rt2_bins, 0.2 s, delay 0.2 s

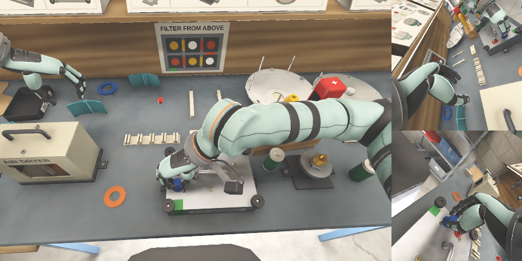R 304 29 932, -1 0 -100, -1 100 0, 12, tips 12 24 104, 20 47 105, 5 50 105. L 461 259 1051, 0 0 -100, -45 89 0, 40, tips 13 -13 104, 20 -65 105, 5 -66 106. Base. Head -3 46. Camera 144 -3 1346, 59 -3 -81, -5 -100 1

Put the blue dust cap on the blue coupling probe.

0 128 128 128 128 128 128 196 128 127 128 128 130 128 128 130 128 128 128 128 128 128 128 129 128 128 128 128 128 128 128 128 128 128 128 128 128 128
